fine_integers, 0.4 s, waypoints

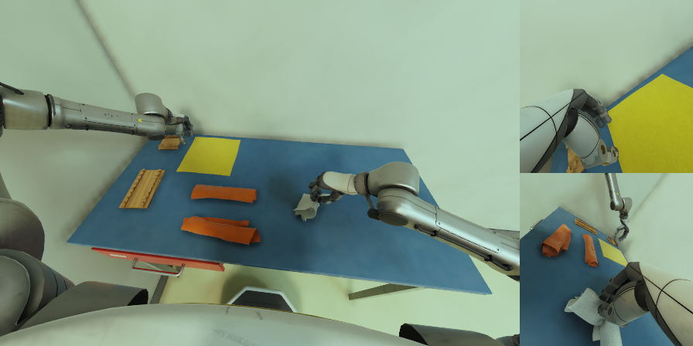R 463 -159 223, 8 14 -99, 46 87 16, 0, tips 18 46 133, 25 62 135, 6 62 135, -11 57 131. L 724 405 230, -1 0 -100, -100 0 1, 43, tips 14 -21 134, 25 -80 135, 7 -80 135, -12 -81 132. Base. Head 6 50. Camera 132 8 736, 64 7 -77, 11 -99 0
46331,-15862,22326,7509,29998,2411,0,1787,4582,13288,2485,6197,13533,638,6182,13513,-1122,5698,13134,72405,40548,23016,22181,-22083,-139,4320,1371,-2099,13410,2459,-8034,13535,658,-8045,13533,-1164,-8091,13175,0,0,0,1055,8736

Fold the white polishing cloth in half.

45074,-18218,20569,7441,29717,3488,0,1885,5739,12836,2328,5190,13142,615,5683,13282,-1120,5670,13179,72409,40570,23009,22189,-22089,-157,4365,1396,-2051,13413,2457,-8039,13532,656,-8051,13529,-1162,-8097,13172,-6,-4,-1,1072,8739
